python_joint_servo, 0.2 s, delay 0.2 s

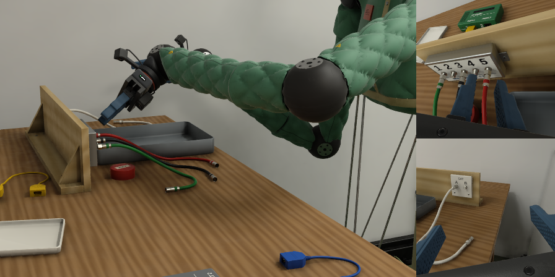R joints 1 16 14 125 57 -49 136, 726 -348 135, 91 41 -7, 41 -87 26, 110. L joints 70 33 -82 104 13 -101 -124, 881 148 118, 73 47 -50, 14 -82 -56, 24. Torso joints 641. Camera 977 1632 452, -21 -94 -25, -98 22 0
right.servo_j([0.019, 0.276, 0.251, 2.175, 0.988, -0.853, 2.371])
right.gripper.move(0.110)
left.servo_j([1.221, 0.579, -1.437, 1.818, 0.231, -1.764, -2.165])
left.gripper.move(0.024)
torso.move(0.641)

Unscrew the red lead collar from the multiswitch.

right.servo_j([0.019, 0.276, 0.251, 2.176, 0.989, -0.853, 2.371])
left.servo_j([1.293, 0.506, -1.636, 1.689, 0.127, -1.876, -2.389])
